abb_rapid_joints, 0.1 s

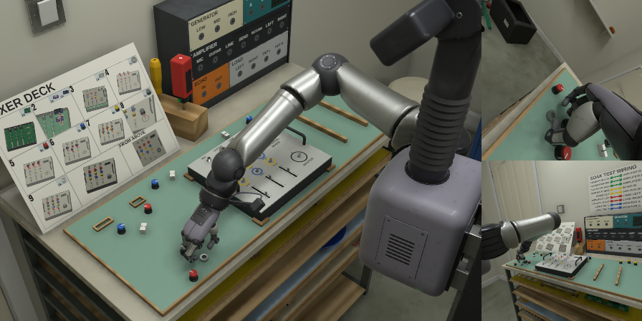R joints 99 24 63 102 -81 -29 -8, 434 99 29, 0 0 -100, 18 98 0, 17, tips 14 19 90, 14 60 92, 6 36 62, -8 34 55. Torso joints 723. Base. Camera -80 752 970, 42 -65 -64, -84 -54 0
MoveAbsJ [98.8,24.1,63.2,102.3,-81.0,-28.9,-8.4], vmax, fine, tool0;
g_MoveTo 17.0;
Set_thumb [13.7,18.7,90.3];
Set_index [13.8,60.2,91.8];
Set_middle [5.5,36.5,62.0];
Set_ring [-8.4,34.1,55.3];
Set_torso [723.1];
Set_base [0.0,0.0,0.0];

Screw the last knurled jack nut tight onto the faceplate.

MoveAbsJ [97.6,23.6,62.3,101.4,-81.8,-27.7,-8.7], vmax, fine, tool0;
g_MoveTo 17.3;
Set_thumb [13.5,18.6,90.2];
Set_index [13.7,60.1,91.7];
Set_middle [5.5,36.6,61.8];
Set_ring [-8.4,34.1,55.4];
